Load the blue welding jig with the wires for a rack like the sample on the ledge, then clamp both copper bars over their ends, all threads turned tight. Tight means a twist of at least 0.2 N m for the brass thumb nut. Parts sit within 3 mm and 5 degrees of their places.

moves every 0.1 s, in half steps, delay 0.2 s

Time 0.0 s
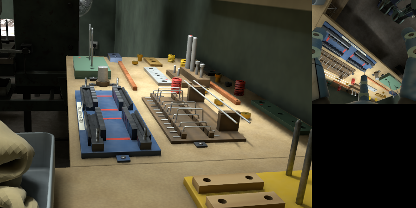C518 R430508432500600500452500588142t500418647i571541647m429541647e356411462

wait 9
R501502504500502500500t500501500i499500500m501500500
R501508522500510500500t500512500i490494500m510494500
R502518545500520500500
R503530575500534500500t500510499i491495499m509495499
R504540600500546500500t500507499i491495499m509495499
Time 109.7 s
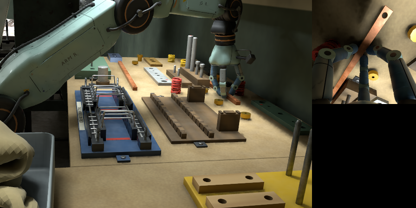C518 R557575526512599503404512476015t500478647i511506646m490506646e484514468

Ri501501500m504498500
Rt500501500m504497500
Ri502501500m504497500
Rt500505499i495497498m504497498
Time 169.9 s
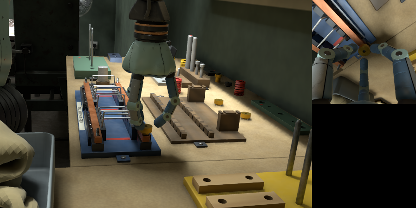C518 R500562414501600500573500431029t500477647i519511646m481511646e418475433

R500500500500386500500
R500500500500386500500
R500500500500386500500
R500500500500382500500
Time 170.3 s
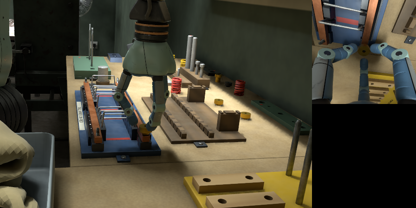C518 R500562414500600500599500512029t500477647i519511646m481511646e419475433

R500500500500384500500
R500500500500384500500
R500500500500384500500
R500500500500384500500
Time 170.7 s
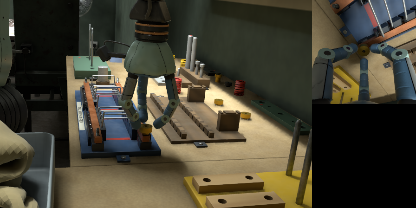C518 R500562414500600501554500584029t500477647i519511646m481511646e419475433

R500502500498384500500
R500506500498386500500
R500512500500382500500
R500514500500382500500
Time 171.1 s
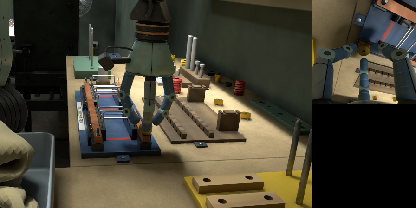C518 R500562414500600500470500595029t500477647i519511646m481511646e419475433

R500514500500392500500
R500508500500434500500
hold
R500500500
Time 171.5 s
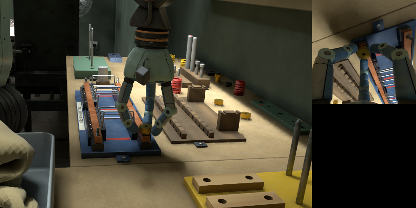C518 R500565414500600500414500550029t500477647i519511646m481511646e420475433

hold
Rt500505500i496497500m504498500
hold
Rt500506500m504498500
Rt500500499i501500500m504497500
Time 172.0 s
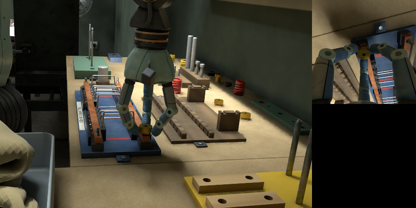C518 R500565414500600500413500549023t500480647i517510647m483510646e420475433

Rt500502499i498499499m501499500
Rt500509496i489494495m508495495
Rt500514494i483490491m514492491
Rt500514494m514492492
R500500500500506500500
R500500500500544500500
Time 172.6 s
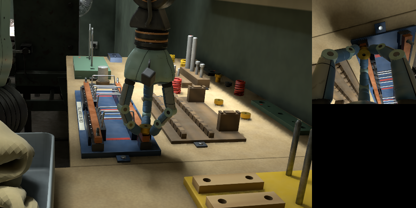C518 R500565414500600500413500550019t500482647i516509646m485509646e420475433

R500500500500586500500
R500500500500604500500t500513494i483490491m514490492
R500500500500606500500t500515493i481489489m516489490
R498500500500606500500t500517492i479488488m518488489
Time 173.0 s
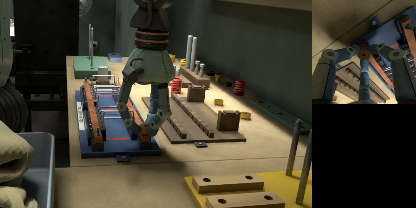C518 R500565414500600500451500587019t500482646i516509646m486509646e420475433

R498500500500608500500t500517491i479488487m519487488
R500498500500608500500
R500498500500608500500
R500500500500608500500
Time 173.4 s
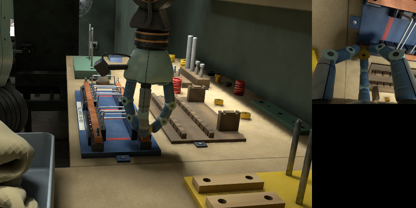C518 R500565414499600500529500596019t500482646i515509646m485509646e420475433

R498498500500608500500
R498498500500608500500
R498500500500606498500
R500498502500608498500
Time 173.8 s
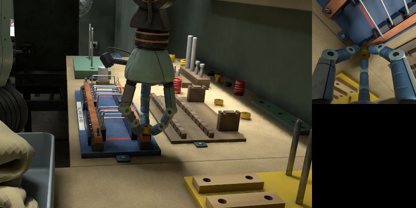C518 R500565414499600500590500544019t500483646i515509646m485509646e420475433

R500498502500608500500
R498498500502608500500
R498498500502608500500
R498498502500606500500
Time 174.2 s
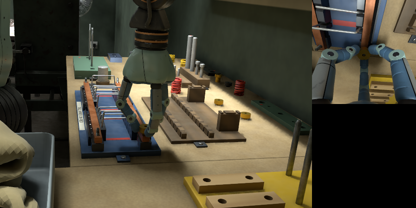C518 R500565414500600500593500464019t500483646i515509646m485509646e420475433

R500498502500608500500
R498498502500610500500
R498498502500608500500
R498498500500608500500
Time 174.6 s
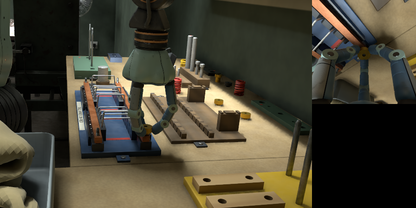C518 R500565414500600500538500407019t500483646i515510646m485509646e420475433

R498498500500608500500
R500498502500606500500
R500498502500606500500
R500498502500608500500
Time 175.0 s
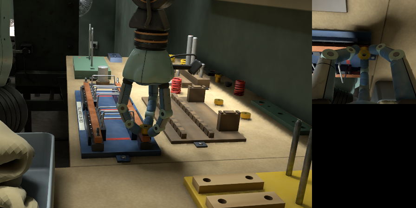C518 R500565414500600500459500409019t500483646i515509646m486510646e420475433

R500498502500608500500
R500498502500608498500
R500498502500602498500
R500498502500562500500
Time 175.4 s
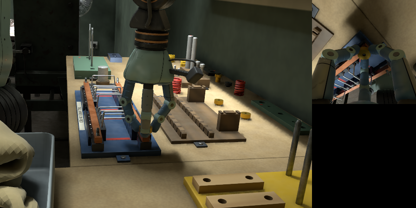C518 R500565414500600500405500468019t500483646i515509646m486510646e420475433

hold
hold
Rt500516492m518486487
R500498500t500513494i484490490m514489491
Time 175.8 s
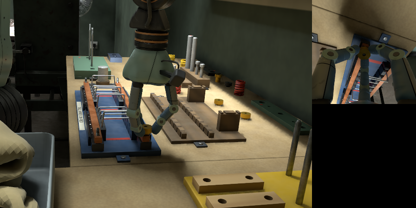C518 R500565414500600500400500495019t500482646i516509646m486509646e420475433

Rt500504498i494496497m505496497
Rt500499500i501501500m499501500
Rt500497500i502502500m497502500
Ri502502500
hold
R500498500500492500500
R500494500500452500500
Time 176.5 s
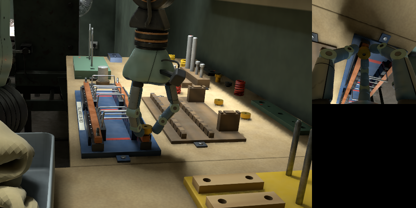C518 R500565414500600500400500495025t500479646i519511647m484511646e420475433

R500488500500408500500
R500486500500388500500t500499500m498500501
R498486500500386500500
R500492500500384500500t500499500m498500501
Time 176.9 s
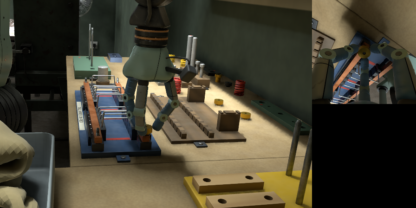C518 R500563414500600500413500450026t500479646i519511647m483511646e419475433

R500498500500386500500
R500500500500386500500m499500500
R500500500500384500500m499500500
R500500500500384500500
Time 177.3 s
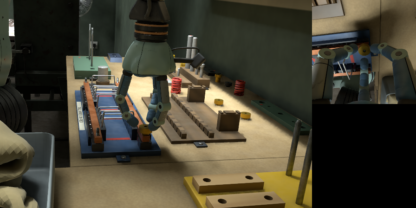C518 R500562414501600500483500402028t500478646i519511647m482511647e418475433

R500500500500384500500
R500500500500384500500
R500500500500384500500
R500500500500386500500
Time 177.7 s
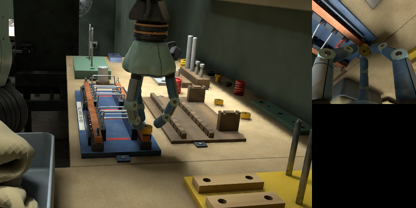C518 R500562414501600500565500424028t500478646i519511647m481511647e418475433

R500500500498382500500
R500500500498384500500
R500500500500384502500
R500500500500384502500
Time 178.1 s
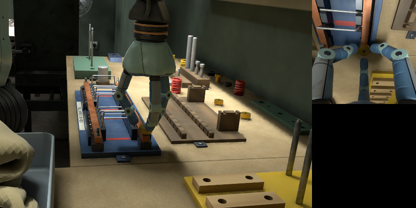C518 R500562414501600500600499502028t500478646i519511647m481511647e419475433

R500502500500384500500
R500506500500382500500
R500512500500384500500
R500514500500384500500
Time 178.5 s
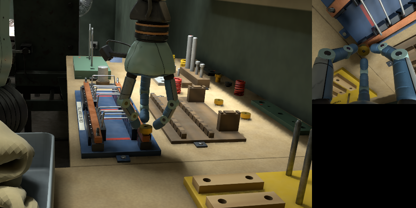C518 R500562414500600500562500578028t500478646i519511647m481511647e419475433

R500514500500392500500
R500508500500432500500
hold
R500500500
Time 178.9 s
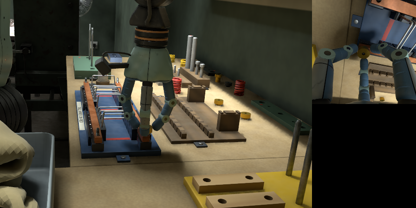C518 R500565414499600500487500599028t500478646i519511647m481511647e420475433

hold
Rt500505500i496497500m505497500
hold
Rt500505500i496497500m505497500
Rt500501499i499499499m501499499
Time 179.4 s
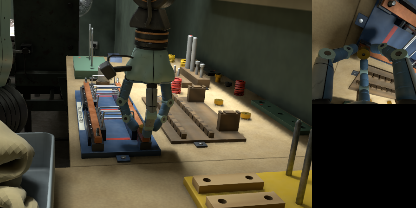C518 R500565414500600500483500598024t500480647i517510647m483510647e420475433

Rt500514493i483490490m517490490
Rt500526485i469482477m531482476
R500500502500506500500t500534477i461478464m539477463
R500500502500542500500i462479466
R500498502500582500500m538477465
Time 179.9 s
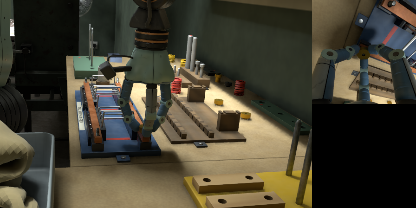C518 R500565414499600500483500599018t500483646i515507646m485509646e420475433

R500498502500600500500i462482466
R500498502500602500500i461483467
R500498502500602500500
R500498502500604500500
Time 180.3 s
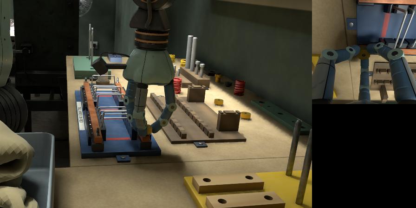C518 R500565414500600500542500591017t500483645i515505645m486510646e420475433

R500498502500604500500i461484467m536475465
R500498500500602500500
R500498500500604500500
R500498500500602500500t500531479i460484467
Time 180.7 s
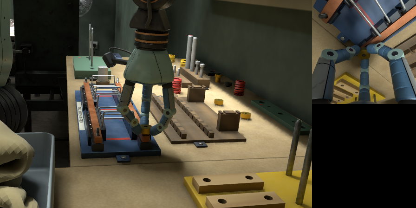C518 R500565414500600500594500535017t500483645i515506645m486510646e420475433

R500498500500604500500
R500498500500604500500
R500498500500602500500i460485466m536474464
R498498500500602500500
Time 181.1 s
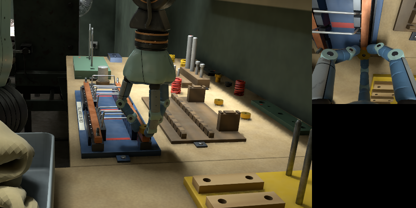C518 R500565414500600500591500459017t500484645i515506645m486510646e420475433

R498498500500604498500
R498498500500602500500
R498498500500594500500
R498498500500586500500
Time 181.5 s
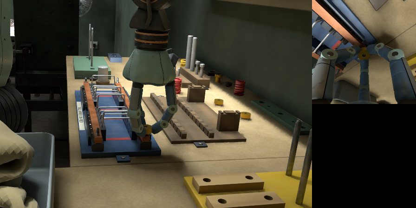C518 R500565414501600500536500407017t500484645i515506645m486510646e420475433

R498496500500578500500i458488466m535471464
R500496500500572500500
R500498500500562500500i456492466m532467463
R500496500500556500500
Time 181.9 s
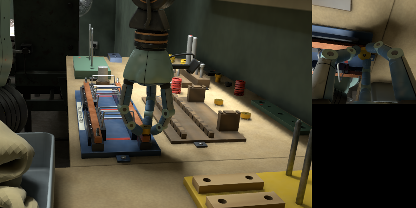C518 R500565414500600500474500403017t500484645i517502645m490514645e420475433

R500496500500546500500t501529480i456494466m530465463
R498496500500536500500
R498496498500520500500t501529480i455496466m528463464
hold
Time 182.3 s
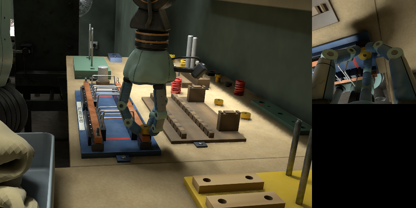C518 R500565414500600500440500420017t500485645i517501645m491515645e420475433

Rt501529481i454498467m527461464
Rt501529481i454499467
Rt501523486i460497474m525467471
Rt500508496i486497494m510490494
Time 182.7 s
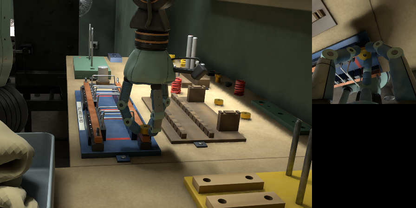C518 R500565414500600500437500423018t500484645i518501645m491515645e420475433

Rt500499500i501500500m499500500
Rt500497500i502502500m497501500
R500498500t500496500i503503500m495502500
Rt500493500i504507500m490501500
Rt500493501i503510501m490498501
Rt500496501i501508501m492497501
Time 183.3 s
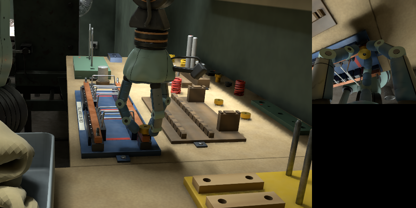C518 R500565414500600500436500423026t500480645i522503646m488517645e420475433

R500498500
R500482500i499502500
R502466502500498498500m499499500
R511466512502480498500
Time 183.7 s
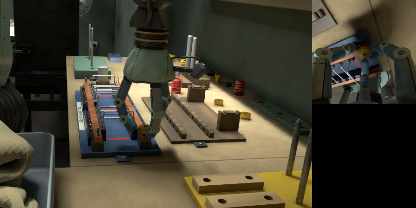C518 R500564414500600500436500423035t500474646i523512646m479514646e419475433

R522474526502460498500
R536484539502444498500
R541492552503434495500
R544500566503428493500
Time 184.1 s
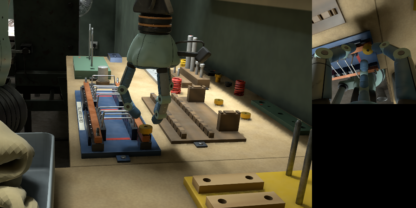C518 R504558418502600501453501412035t500474646i522512646m478513646e420475431

R543504572500428492500
R544508576500428492500
R545510580502428489500
R545512582500428490500
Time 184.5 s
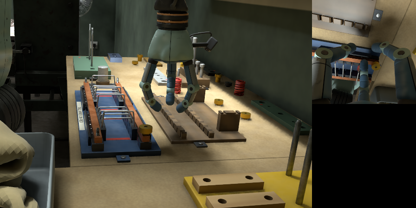C518 R513558433505600503506502400035t500474646i522512646m478513646e427474427

R543512582500428490500
R544514584497426488500
R543512582497428488500
R545512582497430488500
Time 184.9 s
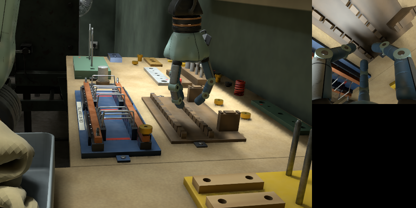C518 R523560451510599506558499419035t500474646i522512646m478513646e437476426

R546514584495428487500
R543512582495428487500
R540512579493430487500
R538514578493430487500
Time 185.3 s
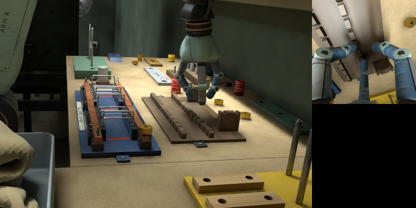C518 R533563469515598508592489462035t500474646i522512646m478513646e449479431

R535514574491430486500
R532514569489430488500
R529514563489430488500
R525516558488430491500
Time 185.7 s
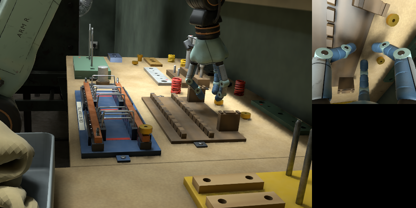C518 R542566486519598510597479515035t500474646i522512646m478513646e459483438

R520516553486432493500
R516516542487442495500
R512514528489456498500
R507508513494478499500
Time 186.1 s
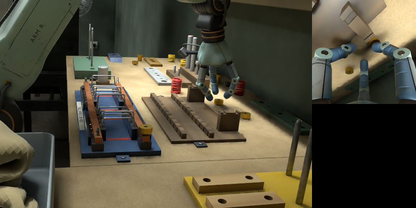C518 R547569499519598510575479563035t500474646i522512646m478513646e466489445

hold
hold
R500500500502500500500
R500500500
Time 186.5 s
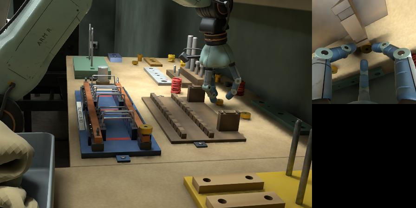C518 R548571501518598509564481574035t500474646i522512646m478513646e468490446

R498502502498494500500
R497506505495484503500
R500510508491476506500
R506512509489474507500
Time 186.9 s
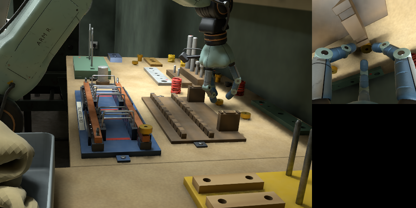C518 R548571502518598509561482577035t500474646i522512646m478513646e469491447

R508510508490476510500
R505506505489480517500
R502506502492486518500
R502508502493494514500
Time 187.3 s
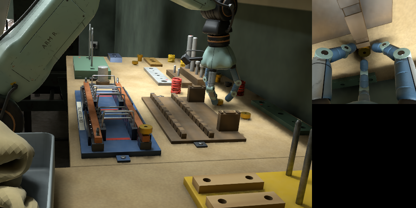C518 R549573503509599504547492588035t500474646i522512646m478513646e475497452

R502506500496498509500
hold
hold
hold
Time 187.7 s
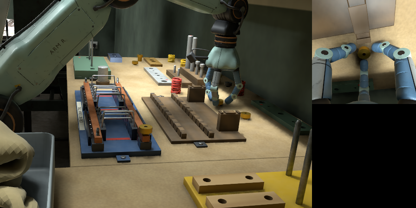C518 R549575503499600500543500590035t500474646i522512646m478513646e478501454

Rt500504500i496498500m503498500
hold
Rt500504500i496498500m503498500
Rt500504500i496498500m504498500
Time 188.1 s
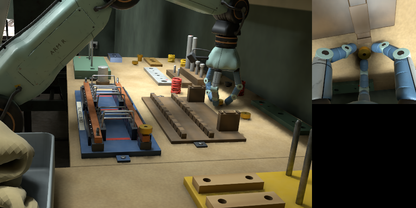C518 R549575503500600500543500590030t500477646i520511646m480512646e478501454

Rt500504500i496498500m503498500
Rt500504500i496498500m504498500
Rt500504500i500501500m501499500
Rt500501500i497498499m503498499
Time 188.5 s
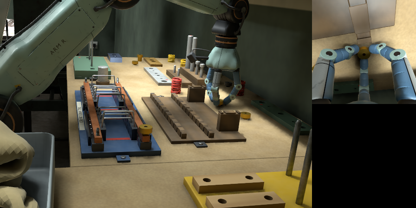C518 R549574503500600500543500590022t500481646i517509647m482510647e478501454

Rt500505497i491495496m508495496
Rt500508496i487492493m512493494
R498498502498496492500t500507497i490495495m510495495
R497494505498488480500t500506497
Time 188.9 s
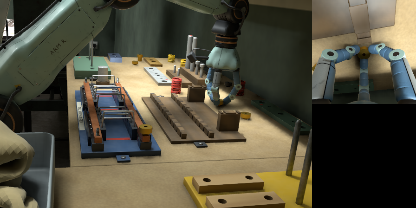C518 R549575503500600500543500590020t500483646i515508646m483509646e478501454

R494490510494476475500
R491488516490460476500t500507497m511495495
R491488523485450481500i491495495
R488486527482446486500t500508497i490494495m512494494
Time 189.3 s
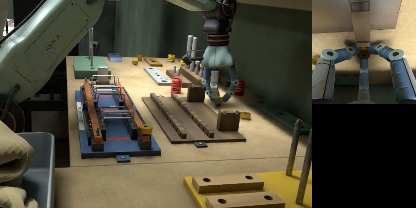C518 R548573505516599498526498597020t500483646i515508646m483509646e472495453

R484484528480444492500t500509496i488493494m513493493
R480484529479444497500m514493493
R472484529479444499500
R463480527478444503500
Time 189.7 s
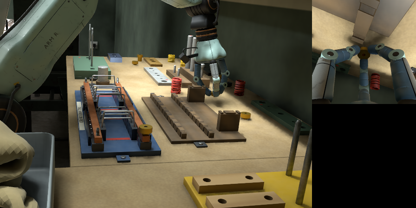C518 R545570511525596492484512598019t500483646i515508646m483509646e469494455

R445476519479446507500
R422472509482448512500
R403472499487452515500
R393476489489456517500
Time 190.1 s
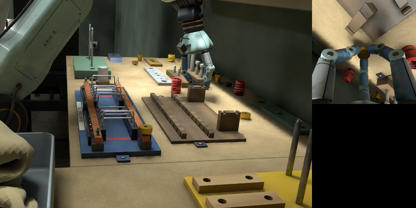C518 R533564515525596488445524580019t500483646i515508646m484509646e464491455

R387480482494460520500
R385482481497458521500
R385486483499456521500
R384488485501454520500i487495494
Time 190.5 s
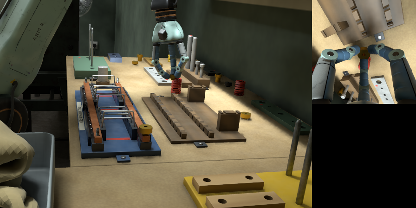C518 R509560512516598490419519556019t500483646i515508646m484509646e454483446

R386490485504454520500
R392492485506454519500
R415496488505464515500
R447504493505478513500
